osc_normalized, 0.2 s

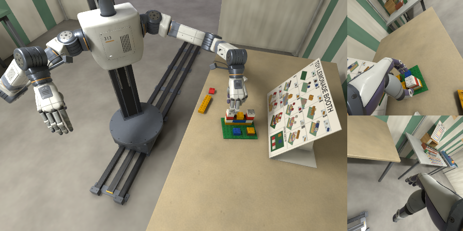R 540 -315 273, 0 0 -100, 100 0 0, 96, tips 15 -12 123, 21 106 124, 4 106 125, -13 107 122, -28 104 102. L 666 346 121, 1 -2 -100, -92 38 -1, 53, tips 15 -13 124, 24 -81 125, 6 -80 125, -10 -40 62, -22 -40 56. Base. Camera 1154 -160 838, -60 26 -76, 44 90 -3

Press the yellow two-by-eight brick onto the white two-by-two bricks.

[0.000, 0.000, 0.000, 0.000, 0.000, 0.000, -1.00, 0.000, 0.000, 0.000, 0.000, 0.000, 0.000, 0.000, 0.000, 0.000, 0.000, 0.000, 0.000, 0.000, 0.000, 0.000, -0.137, -0.032, 0.022, -0.001, -0.002, 0.208, -0.10, 0.000, 0.000, 0.000, 0.000, 0.000, 0.000, 0.000, 0.000, 0.000, 0.001, 0.001, 0.010, 0.000, 0.000, 0.000, 0.000, 0.000, 0.000]
